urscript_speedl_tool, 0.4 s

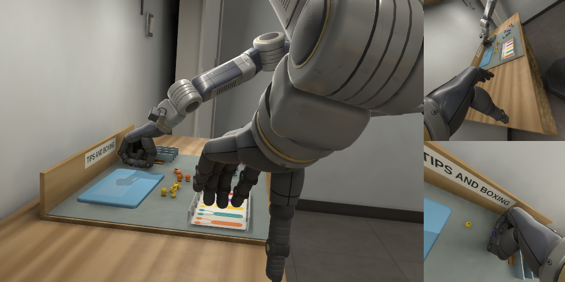R -178 307 1036, -4 100 1, -93 -4 36, 7, tips 17 31 106, 18 62 108, 6 43 74, -10 40 66, -22 39 59. L 53 168 384, -6 98 19, 30 20 -93, 96, tips 15 12 123, 21 -106 124, 4 -106 125, -13 -107 122, -28 -104 102. Base. Camera 313, 2 21 98, 100 -8 0

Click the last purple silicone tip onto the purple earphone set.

speedl(in_tool([0.000, 0.000, 0.000, 0.00, 0.00, 0.00]), a=5) # right
rq_move(254) # right
set_thumb([0.000, 0.005, 0.000]) # right
set_index([0.001, -0.011, 0.001]) # right
set_middle([0.000, 0.000, 0.000]) # right
set_ring([0.000, 0.000, 0.000]) # right
set_little([0.000, 0.000, 0.000]) # right
speedl(in_tool([0.000, 0.000, 0.000, 0.00, 0.00, 0.00]), a=5) # left
rq_move(0) # left
set_thumb([0.000, 0.000, 0.000]) # left
set_index([0.000, 0.000, 0.000]) # left
set_middle([0.000, 0.000, 0.000]) # left
set_ring([0.000, 0.000, 0.000]) # left
set_little([0.000, 0.000, 0.000]) # left
set_base([0.000, 0.000, 0.000])
